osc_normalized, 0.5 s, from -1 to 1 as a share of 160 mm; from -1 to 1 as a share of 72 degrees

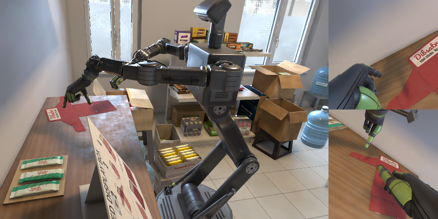R 433 -234 126, 7 15 -99, 99 12 9, 0, tips 65 96 80, 23 81 105, 5 85 111, -13 78 106, -31 69 92. L 659 -66 118, -1 0 -100, -96 -28 1, 72, tips 15 12 123, 16 -106 124, 6 -43 75, -10 -40 66, -21 -39 60. Base. Camera 500 1037 597, -22 -88 -42, -97 21 7

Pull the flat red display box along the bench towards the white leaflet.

[0.150, -0.022, -0.014, -0.006, 0.007, -0.007, 1.00, 0.000, 0.000, 0.000, 0.000, 0.000, 0.000, 0.000, 0.000, 0.000, 0.000, 0.000, 0.000, 0.000, 0.000, 0.000, -0.004, 0.004, -0.026, 0.000, 0.000, 0.000, -0.36, 0.000, -0.034, 0.006, -0.005, 0.035, 0.006, 0.000, 0.000, 0.000, 0.000, 0.000, 0.000, 0.000, 0.000, 0.000, 0.000, 0.000, 0.000]
